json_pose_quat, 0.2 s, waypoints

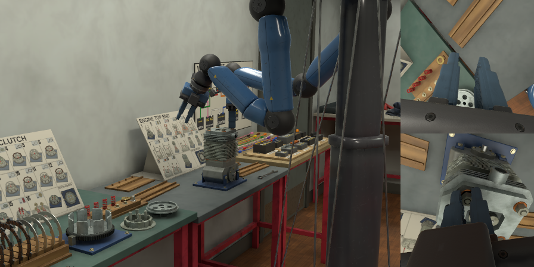R 543 99 1030, 0 0 -100, -87 50 0, 12. L 364 390 1101, 44 27 -85, -28 -86 -42, 22. Base. Camera -1344 1064 1349, 90 -39 -17, -40 -92 0
{"right": {"position": [0.543, 0.099, 1.030], "rotation": [0.001, -0.502, 0.865, 0.000], "gripper": 0.012}, "left": {"position": [0.364, 0.390, 1.101], "rotation": [0.183, -0.945, 0.185, -0.199], "gripper": 0.022}, "base": [0.000, 0.000, 0.000]}

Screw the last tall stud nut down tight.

{"right": {"position": [0.544, 0.099, 1.032], "gripper": 0.027}}
